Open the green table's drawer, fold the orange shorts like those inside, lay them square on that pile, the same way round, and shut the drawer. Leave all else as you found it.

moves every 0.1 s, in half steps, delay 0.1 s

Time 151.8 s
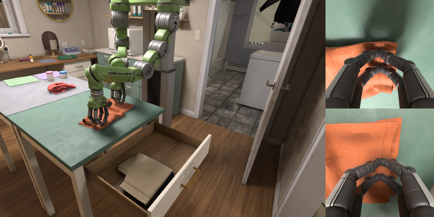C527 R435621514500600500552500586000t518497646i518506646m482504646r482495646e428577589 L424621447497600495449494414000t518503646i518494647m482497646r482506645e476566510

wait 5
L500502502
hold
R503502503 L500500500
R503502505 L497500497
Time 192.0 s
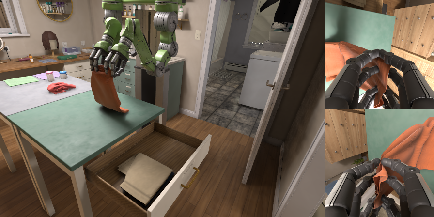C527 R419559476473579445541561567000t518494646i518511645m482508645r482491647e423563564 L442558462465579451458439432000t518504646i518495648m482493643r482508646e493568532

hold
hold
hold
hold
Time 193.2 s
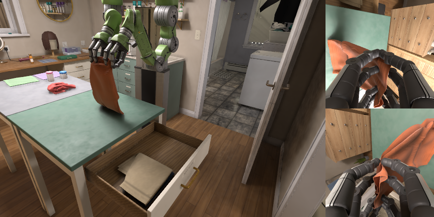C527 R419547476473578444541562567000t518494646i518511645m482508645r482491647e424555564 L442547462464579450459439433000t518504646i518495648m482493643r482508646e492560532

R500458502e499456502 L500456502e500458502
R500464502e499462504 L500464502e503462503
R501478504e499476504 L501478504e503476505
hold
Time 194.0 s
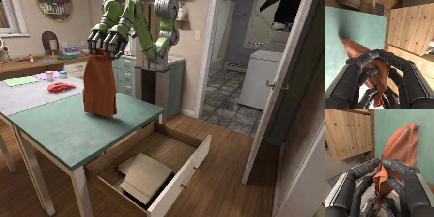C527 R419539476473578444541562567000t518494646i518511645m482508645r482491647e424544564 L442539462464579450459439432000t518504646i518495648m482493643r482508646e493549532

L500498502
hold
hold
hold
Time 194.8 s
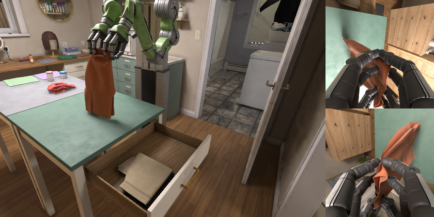C527 R419539476472578444541562567000t518494646i518511645m482508645r482491647e424544564 L442539462464579450459439432000t518504646i518495648m482493643r482508646e493549532

hold
hold
hold
hold
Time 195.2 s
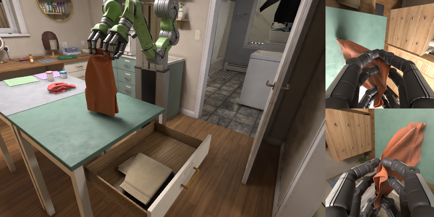C527 R419539476472578444541562567000t518494646i518511645m482508645r482491647e424544564 L442539462464579450459439432000t518504646i518495648m482493643r482508646e493549532

hold
hold
hold
hold
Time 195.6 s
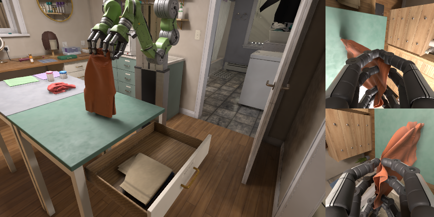C527 R419539476472578444541562567000t518494646i518511645m482508645r482491647e424544564 L442539462464579450459439432000t518504646i518495648m482493643r482508646e493549532

hold
hold
hold
hold
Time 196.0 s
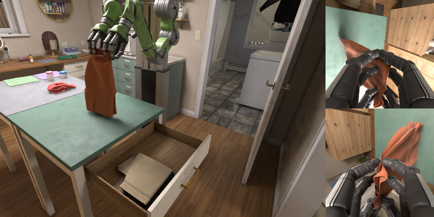C527 R419539476472578444541562567000t518494646i518511645m482508645r482491647e424544564 L442539462464579450459439432000t518504646i518495648m482493643r482508646e493549532

hold
hold
hold
hold
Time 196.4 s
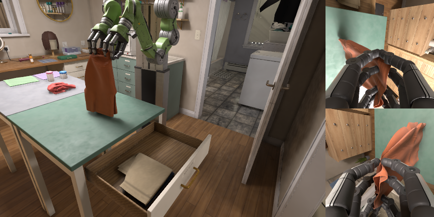C527 R419539476472578444541562567000t518494646i518511645m482508645r482491647e424544564 L442539462464579450459439432000t518504646i518495648m482493643r482508646e493549532

hold
hold
hold
hold
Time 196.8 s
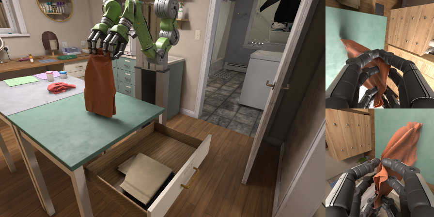C527 R419539476472578444541562567000t518494646i518511645m482508645r482491647e424544564 L442539462464579450459439432000t518504646i518495648m482493643r482508646e493549532

hold
hold
hold
hold
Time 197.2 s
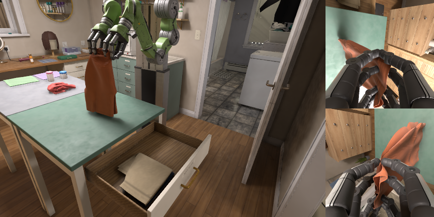C527 R419539476472578444541562567000t518494646i518511645m482508645r482491647e424544564 L442539462464579450459439432000t518504646i518495648m482493643r482508646e493549532

B493503498
B481509493
L504496507498500500500 B467516488
B456522485
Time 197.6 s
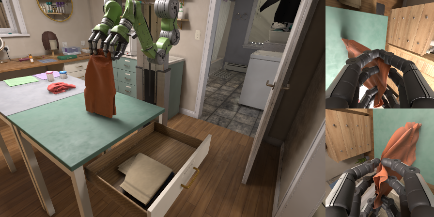C527 R420540479472579445542562567000t518494646i518511645m482508645r482491647e426544567 L443540465464579451458439433000t518504646i518495648m482493643r482508646e495549535

B450525484
B450525484
B454522485
B464518487
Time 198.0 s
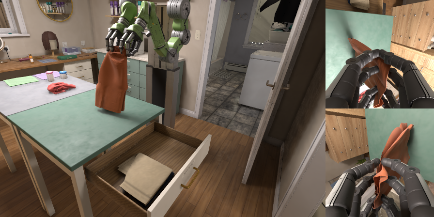C527 R437538498469578445544563564000t518494646i518511645m482508645r482491647e443544583 L459538483461578452455438436000t518504646i518495648m482493643r482508646e511550547

B477511492
B492505497
B500504499
B503509499
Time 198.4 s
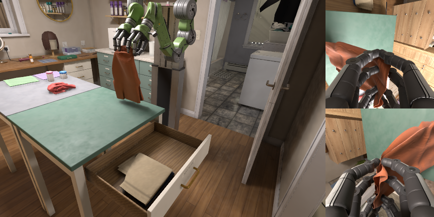C527 R442538504468578446546563563000t518494646i518511645m482508645r482491647e453544591 L463538488460578453454438437000t518504646i518495648m482493643r482508646e519549553

B502516499
B502523499
B502530498
B502536497
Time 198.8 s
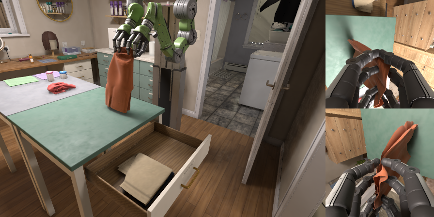C527 R445539499468578446546562563000t518494646i518511645m482508645r482491647e457544587 L467539483460579453453439437000t518504646i518495648m482493643r482508646e524550549

B503541497
B504545496
B505550496
B506554496
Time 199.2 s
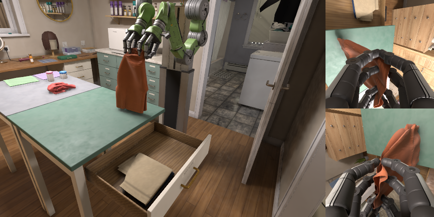C527 R460539489467578447547562563000t518494646i518511645m482508645r482491647e471544577 L482538473459579453453438437000t518504646i518495648m482493643r482508646e537549539

B506557496
B506560495
B506562495
B506563495
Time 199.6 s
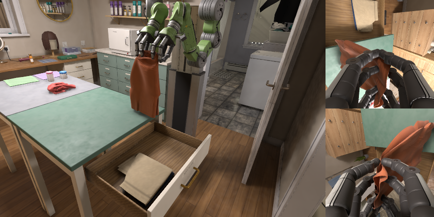C527 R481539473467578447548562562000t518494646i518511645m482508645r482491647e496544559 L502539456459579454452438438000t518504646i518495648m482493643r482508646e561549520

B506564495
B506564495
B506563495
B506561495
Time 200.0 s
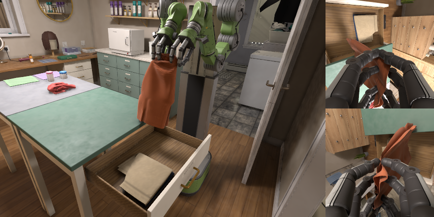C527 R499539458466578448548562562000t518494646i518511645m482508645r482491647e512544547 L520539442458579455451438438000t518504646i518495648m482493643r482508646e577549507

B506559495
B505557496
B505553496
B505549496
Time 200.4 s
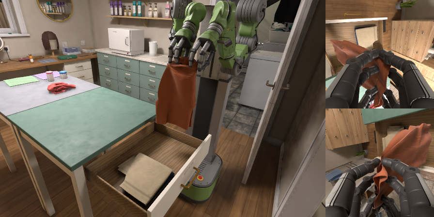C527 R520539442465578448549562561000t518494646i518511645m482508645r482491647e536544529 L541539425457579455450438439000t518504646i518495648m482493643r482508646e601549487

B504544496
B503540497
B503534498
B503528498
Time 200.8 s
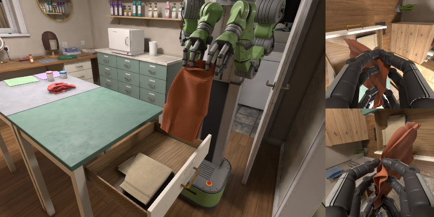C527 R533539431464578449550562560000t518494646i518511645m482508645r482491647e550544518 L553539414457579456450438440000t518504646i518495648m482493643r482508646e614549476

R497498505 B502522498
B501515499
B501509499
B502503500
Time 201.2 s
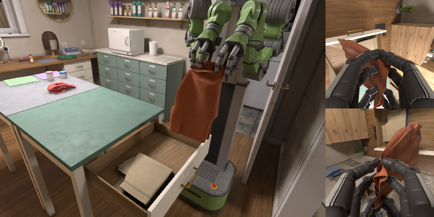C527 R538539427464578449550562560000t518494646i518511645m482508645r482491647e555544514 L558539410457579456449438440000t518504646i518495648m482493643r482508646e618549472

B508501500
B519501500
B530503499
B539505500
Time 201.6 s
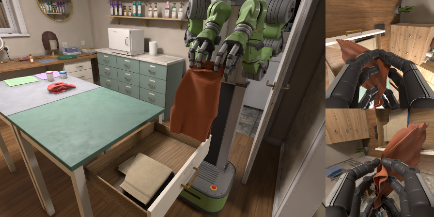C527 R535538425464578448550563560000t518494646i518511645m482508645r482491647e553544510 L556538408457578455449438440000t518504646i518495648m482493643r482508646e617549468

B546506500
B551506500
B552506500
B550506500
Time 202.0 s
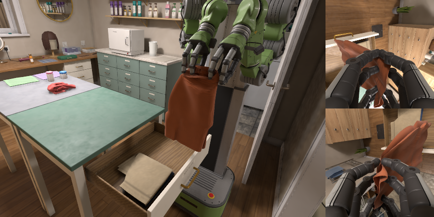C527 R525539404464578449550562560000t518494646i518511645m482508645r482491647e545544494 L546539387457579456449438440000t518504646i518495648m482493643r482508646e608550452

B546505499
B540504499
B532503500
B522502500
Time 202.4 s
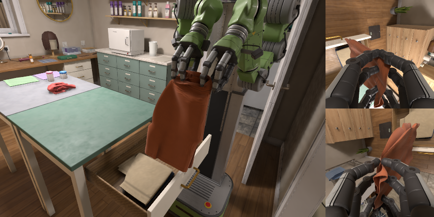C527 R515539386464578449550562560000t518494646i518511645m482508645r482491647e534544473 L535539369457579456449439440000t518504646i518495648m482493643r482508646e597550431

B510501500
hold
hold
hold
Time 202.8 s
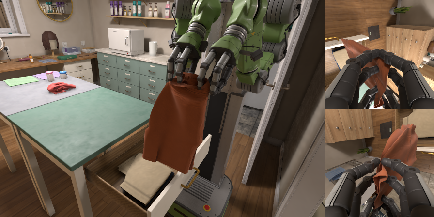C527 R514539384464578449550562560000t518494646i518511645m482508645r482491647e532544471 L534539367457579456449438440000t518504646i518495648m482493643r482508646e596550429

hold
hold
hold
hold
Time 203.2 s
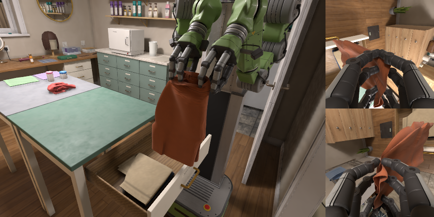C527 R514539385464578449550562560000t518494646i518511645m482508645r482491647e532544471 L535539368457579456449438440000t518504646i518495648m482493643r482508646e596549429

hold
hold
hold
hold
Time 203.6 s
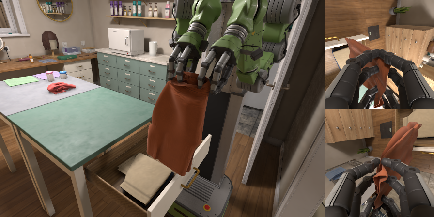C527 R514539385464578449550562560000t518494646i518511645m482508645r482491647e532544471 L535539367457579456449438440000t518504646i518495648m482493643r482508646e596550429

hold
hold
L500500500
hold
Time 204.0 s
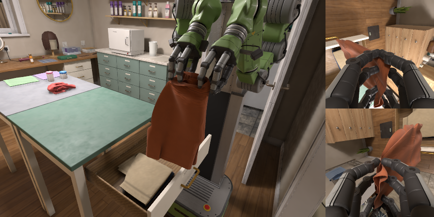C527 R514539384464578449550562560000t518494646i518511645m482508645r482491647e532544471 L534539367457579456449438440000t518504646i518495648m482493643r482508646e596549429

hold
hold
hold
hold
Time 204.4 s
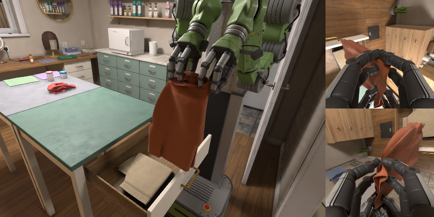C527 R514539385464578449550562560000t518494646i518511645m482508645r482491647e532544471 L535539367457579456449438440000t518504646i518495648m482493643r482508646e596550429

hold
hold
hold
hold
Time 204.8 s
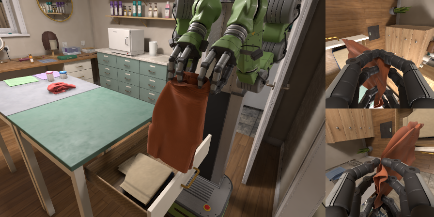C527 R514539384464578449550562560000t518494646i518511645m482508645r482491647e532544471 L534539367457579456449438440000t518504646i518495648m482493643r482508646e596550429

hold
hold
hold
hold
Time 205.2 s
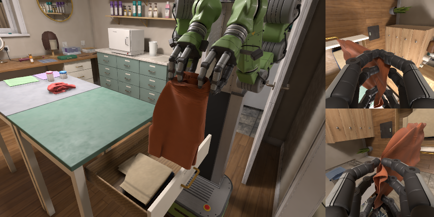C527 R514539385464578449550562560000t518494646i518511645m482508645r482491647e532544471 L534539367457579456449438440000t518504646i518495648m482493643r482508646e596550429

hold
hold
hold
hold
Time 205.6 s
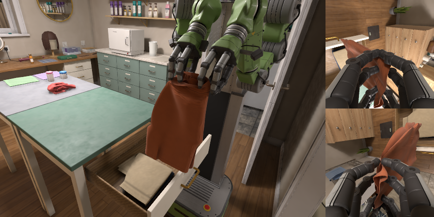C527 R514539384464578449550562560000t518494646i518511645m482508645r482491647e532544471 L534539367457579456449438440000t518504646i518495648m482493643r482508646e596550429

hold
hold
hold
hold
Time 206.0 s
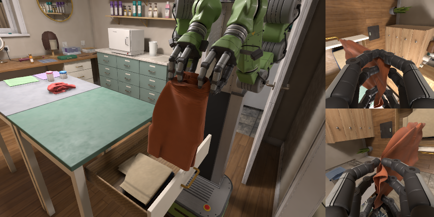C527 R514539384464578449550562560000t518494646i518511645m482508645r482491647e532544471 L534539367457579456449438440000t518504646i518495648m482493643r482508646e596550429

hold
hold
hold
hold
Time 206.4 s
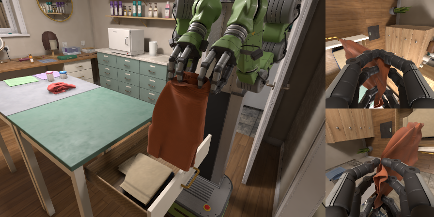C527 R514539384464578449550562560000t518494646i518511645m482508645r482491647e532544471 L534539367457579456449438440000t518504646i518495648m482493643r482508646e596550429

hold
hold
hold
hold
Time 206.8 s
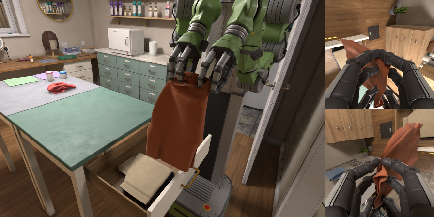C527 R514539384464578449550562560000t518494646i518511645m482508645r482491647e532544471 L534539367457579456449438440000t518504646i518495648m482493643r482508646e596550429

hold
hold
hold
hold
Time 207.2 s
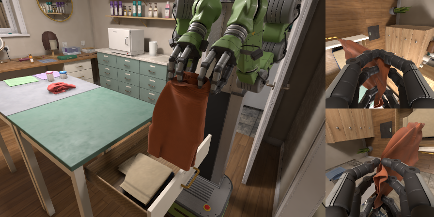C527 R514539384464578449550562560000t518494646i518511645m482508645r482491647e532544471 L534539367457579456449438440000t518504646i518495648m482493643r482508646e596550429

hold
hold
hold
hold
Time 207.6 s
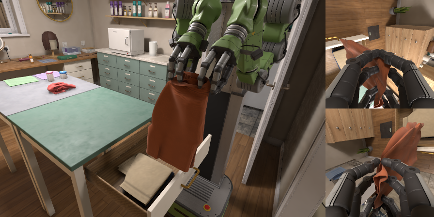C527 R514539384464578449550562560000t518494646i518511645m482508645r482491647e532544471 L534539367457579456449438440000t518504646i518495648m482493643r482508646e596550429

hold
hold
hold
hold
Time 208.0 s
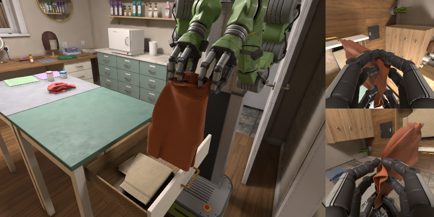C527 R514539384464578449550562560000t518494646i518511645m482508645r482491647e532544471 L534539367457579456449438440000t518504646i518495648m482493643r482508646e596550429

hold
R499498502 L499498502
R486498501 L486498503
R473498501500498500500 L474498502500498500500
R467498500 L468498502
R465498501 L467498500500498500500
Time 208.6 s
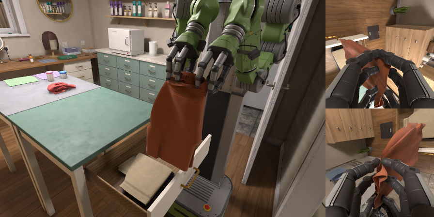C527 R511539384465578449550562560000t518494646i518511645m482508645r482491647e531544471 L532539367457579456449438440000t518504646i518495648m482493643r482508646e594549428

R467498500498498500500 L469498500
R467498500 L469498501
R467498500 L470498503498498500500
R469498501500498500500 L470498503
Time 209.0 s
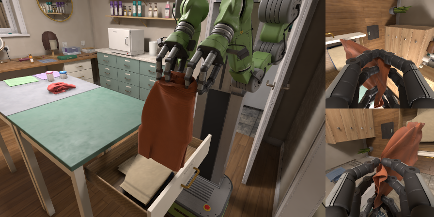C527 R504539383465578448549562561000t518494646i518511645m482508645r482491647e528545470 L524539367458579455450439439000t518504646i518495648m482493643r482508646e589548426

R467498500 L469498501500498502500
R467498500 L469498500500498502500
R467498500 L469498500
R469498500500498500500 L468498502500498500500
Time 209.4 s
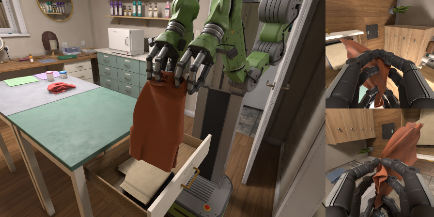C527 R496539383466578448549562561000t518494646i518511645m482508645r482491647e525545469 L517539366458579455451438438000t518504646i518495648m482493643r482508646e584547425

R467498500 L469498501
R467498500498498500500 L469498501
R469498500 L469498501498498500500
R469498500500498500500 L469498501
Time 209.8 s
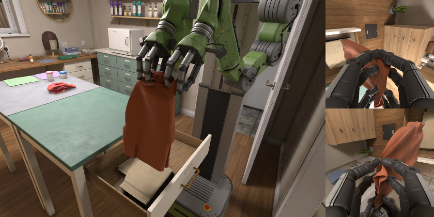C527 R489539382467578447548562562000t518494646i518511645m482508645r482491647e522545468 L510539366459579454452439437000t518504646i518495648m482493643r482508646e580546424

R469498500 L469498501500498502500
R469498500499498502500 L471498501500498502500
R469498500 L471498499
R469496500500498500500 L469498501500498500500
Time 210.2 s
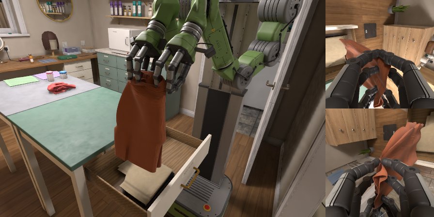C527 R482539382468578447547562563000t518494646i518511645m482508645r482491647e519544467 L503539366460579453453439437000t518504646i518495648m482493643r482508646e576544423

R469496500500498500500 L469498501
R467498500 L471498501
R467498500 L469498501499498502500
R471498501498498500500 L471498501
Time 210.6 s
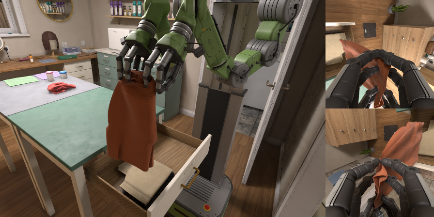C527 R475539381468578446546562563000t518494646i518511645m482508645r482491647e516543466 L497539365460579453454439436000t518504646i518495648m482493643r482508646e571542422

R484498502 L484496500
L498498500500500500500
hold
R504496501
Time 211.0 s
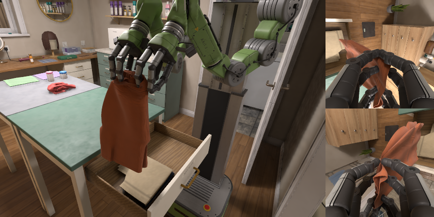C527 R470539381469578445546563563000t518494646i518511645m482508645r482491647e514543465 L492539365461579452455438436000t518504646i518495648m482493643r482508646e568541422

hold
L502498501
hold
R502500500
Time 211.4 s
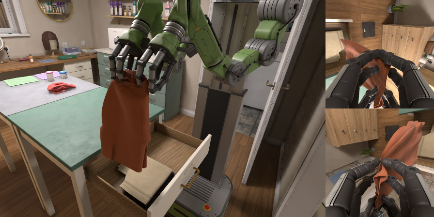C527 R470539381469578445545563563000t518494646i518511645m482508645r482491647e514543465 L492539365461579452455438436000t518504646i518495648m482493643r482508646e568541422

hold
L504498501
hold
hold
